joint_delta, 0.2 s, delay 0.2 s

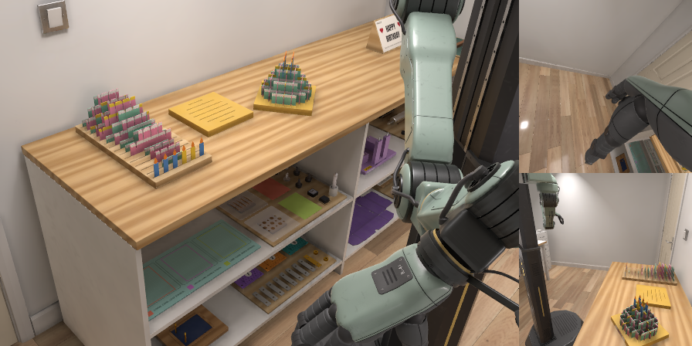R joints -77 51 80 -40 -115 54, 343 628 369, 0 0 -100, 100 0 0, 115, tips 19 -13 148, 27 125 149, 5 126 150, -16 126 145. Torso joints 737. Base. Camera 533 1006 914, -12 -82 -56, -99 11 4

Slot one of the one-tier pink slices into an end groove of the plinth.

R500499501500500500500t500500500 B566493384
